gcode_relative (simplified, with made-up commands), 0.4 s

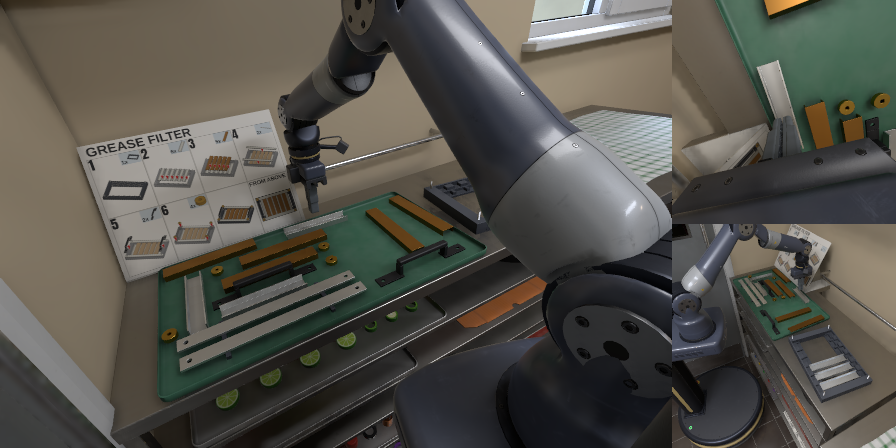R 609 221 62, 0 0 -100, -97 -25 0, 2. Base. Camera -65 244 417, 85 -9 -52, -17 -98 -10

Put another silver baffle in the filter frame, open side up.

G91 G1 X-0.1 Y0.2 Z-30.1 A0.0 B0.0 C0.0 S6.0
